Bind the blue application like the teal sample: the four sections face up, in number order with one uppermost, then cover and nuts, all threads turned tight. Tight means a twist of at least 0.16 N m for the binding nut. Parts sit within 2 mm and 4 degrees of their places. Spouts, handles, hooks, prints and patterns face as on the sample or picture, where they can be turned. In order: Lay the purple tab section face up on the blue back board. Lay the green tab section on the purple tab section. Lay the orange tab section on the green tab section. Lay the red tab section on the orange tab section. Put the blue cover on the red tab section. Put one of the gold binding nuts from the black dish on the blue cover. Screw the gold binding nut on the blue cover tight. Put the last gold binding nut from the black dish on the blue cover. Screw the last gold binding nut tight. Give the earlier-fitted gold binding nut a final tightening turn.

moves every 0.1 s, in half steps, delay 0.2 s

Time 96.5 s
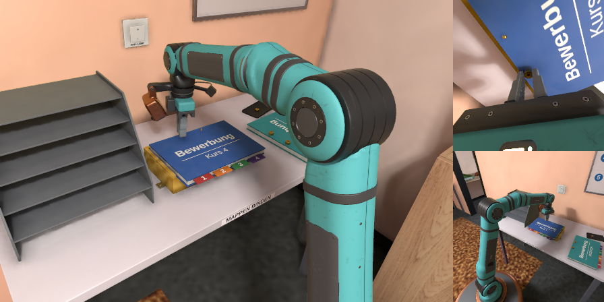C534 R478637476500600500527500404016

R500500498500658500500
R499500498500656500500
R499500498500656500500
R500500500500656500500
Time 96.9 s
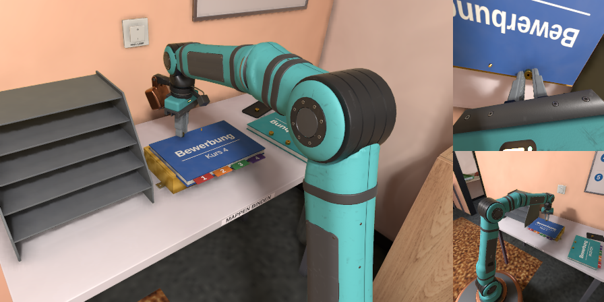C534 R478637476500600500447500415016

R501500498500658500500
R501500498500658500500
R500500498500658500500
R500500498500658500500
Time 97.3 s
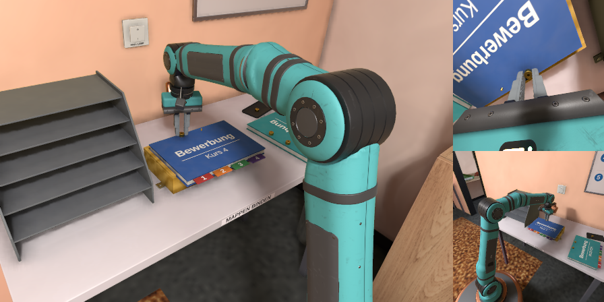C534 R478637476500600500402500481016

R500500498500658500500
R501500497500656500500
R500500497500656500500
R501500499500656500500
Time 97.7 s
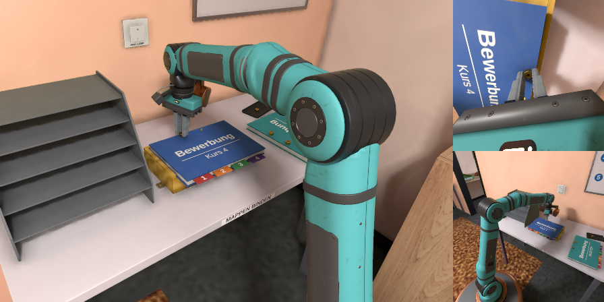C534 R478637476500600500420500560016

R501500498500658500500
R501500498500658500500
R500500498500658500500
R500500498500650500510
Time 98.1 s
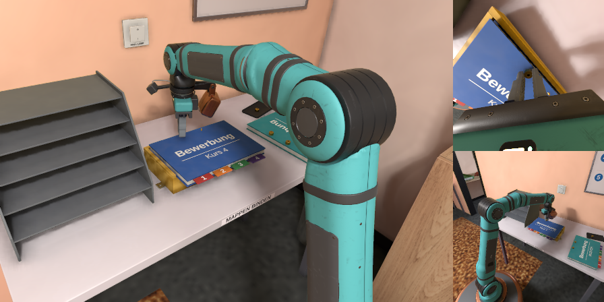C534 R478637476500600500489500599016

R501500497500612500500
hold
hold
R500496497500502500500
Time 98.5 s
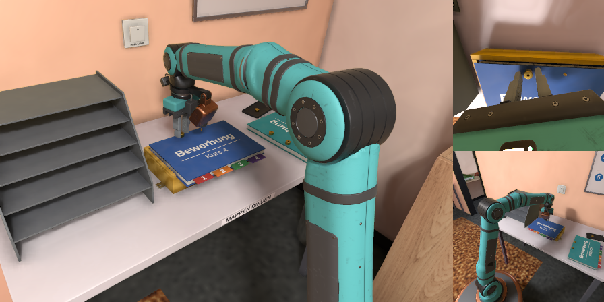C534 R478638476500600500562500578026

R500496497500456500500
R500498497500410500500
R500498497500370500500
R499498498500352500500
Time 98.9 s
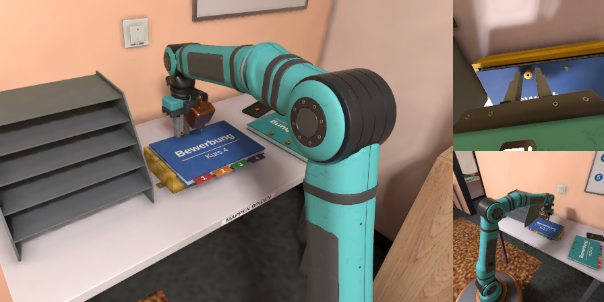C534 R478638476500600500564500576026

R499498498500346500500
R500498498500344500500
R500496498500342500500
R500496498500342500500
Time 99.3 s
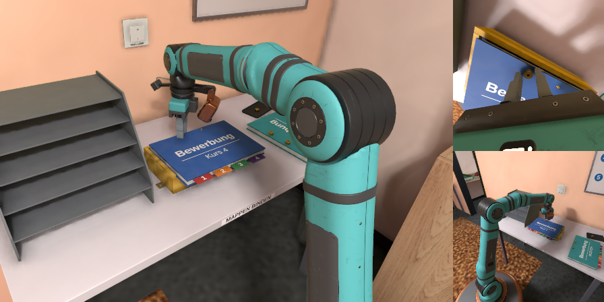C534 R478638476500600500505500600026

R501496498502342501500
R499498497502342501500
R500498497501342501500
R501498497500342500500
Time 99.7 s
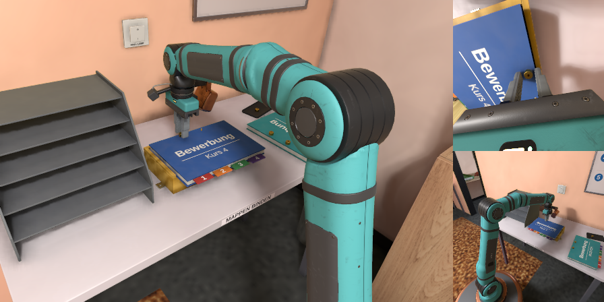C534 R478638476500600500430500571026

R501498497500342500500
R502498498500342500500
R500498498500342502500
R500496498500342502500
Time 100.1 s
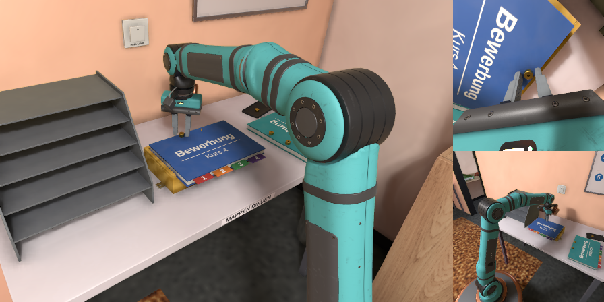C534 R478638476500600500401500486026

R501496498500342500500
R501496498500342500500
R500498497500344500500
R499498498500344500500
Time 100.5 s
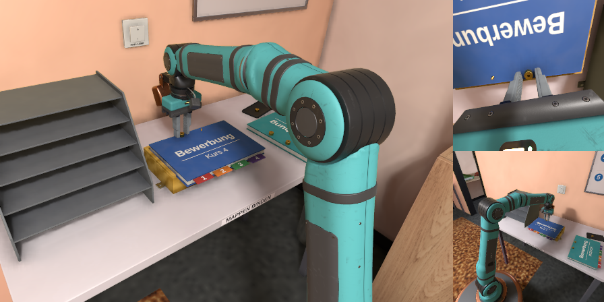C534 R478638476500600500435500424026

R499498498501342502500
R500498498500342502500
R500498498500342500500
R501498498500342500500
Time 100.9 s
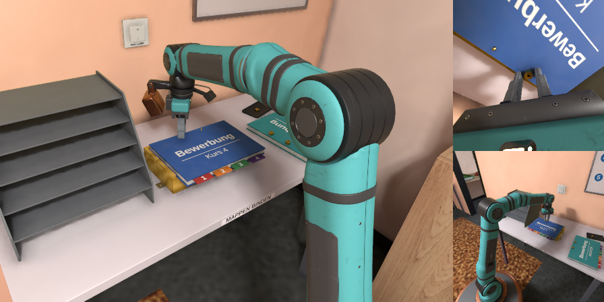C534 R478638476500600500512500401026

R501498498500342500500
R500498497500342500500
R500496497500342500500
R499496498500350500486
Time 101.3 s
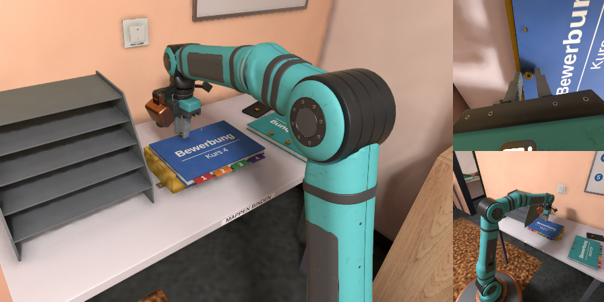C534 R478638476500600500587500451026

R500496498500388500500
hold
hold
R500498498500490500496
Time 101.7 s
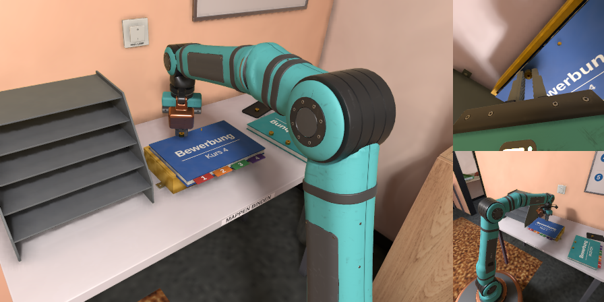C534 R478638476500600500598500522015

hold
hold
hold
hold
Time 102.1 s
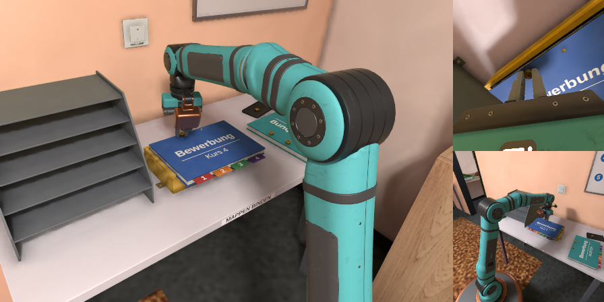C534 R478638476500600500596500529015

R501498498500546500500
R501498498500594500500
R501498498500634500500
R500498498500650500500
R500498498500654500500
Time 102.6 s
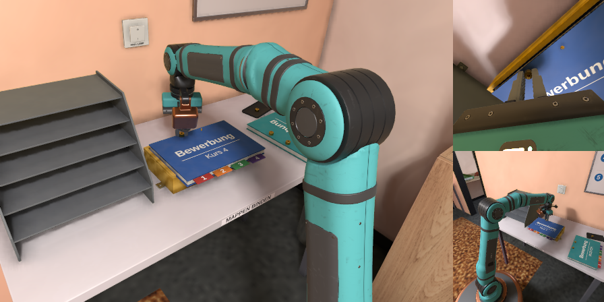C534 R478638476500600500599500513015

R499498498500656500500
R501498497500658500500
R500498497500658500500
R501498498500658500500
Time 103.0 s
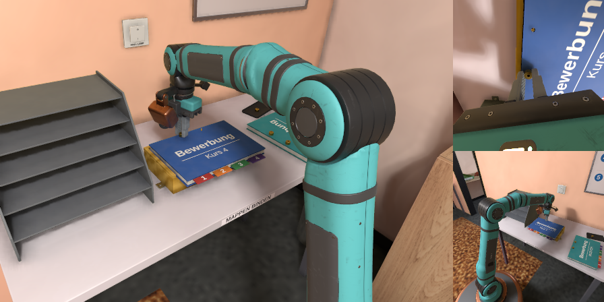C534 R478638476500600500579500438015

R501498498501658498500
R501498498501658498500
R500498498500658498500
R500498498500658500500
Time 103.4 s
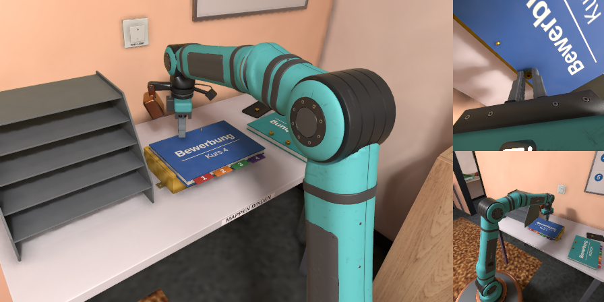C534 R478638476500600500497500400015

R499498498500658500500
R499498498502658499500
R501498499501658499500
R501498498501658498500
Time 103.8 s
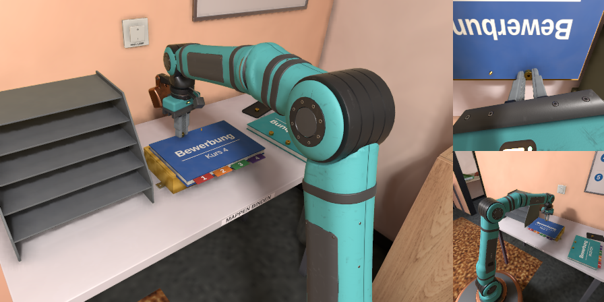C534 R478638476500600499432500427015

R501498498500658500500
R500498498500658500500
R500498498500658500500
R500498498500658498500
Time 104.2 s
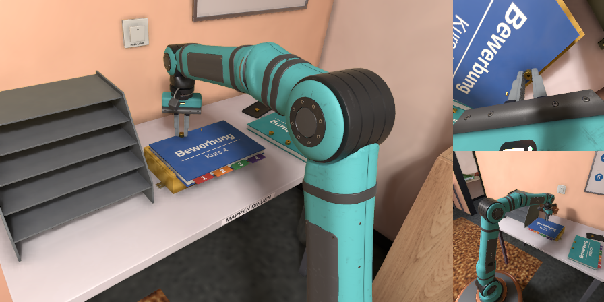C534 R478638476500600500400500501015

R501498497499658498500
R502498499499658498500
R501498499500658500500
R501498498500658500500
